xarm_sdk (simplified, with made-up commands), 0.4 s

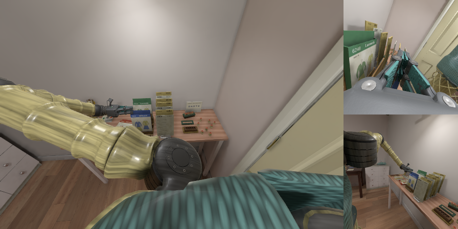R 398 -677 215, -99 -15 -3, -15 97 17, 0. Head -85 41. Camera 58 -85 714, 7 -75 -66, -100 -9 0
arm.set_servo_cartesian([398.2, -677.0, 214.9, 98.7, -80.1, -89.9])
arm.set_gripper_position(2)
head.move(-84.9, 41.0)

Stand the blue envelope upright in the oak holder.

arm.set_servo_cartesian([398.3, -675.8, 210.2, 96.5, -80.0, -87.7])
arm.set_gripper_position(0)
head.move(-84.8, 41.0)
